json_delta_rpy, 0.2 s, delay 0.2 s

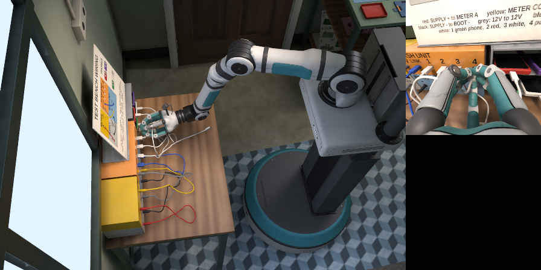R 789 -105 908, 97 20 -10, 2 -51 -86, 8, tips 0 -11 146, 11 -5 146, 8 12 147, -6 8 146, -14 -5 146. Base. Camera 626 781 2360, -5 -49 -87, -99 11 0

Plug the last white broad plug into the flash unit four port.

{"arm": {"position": {"x": 3.9, "y": -0.3, "z": -0.9}, "rotation": {"roll": 0.5, "pitch": -1.0, "yaw": 2.5}, "grip": 0.00}}
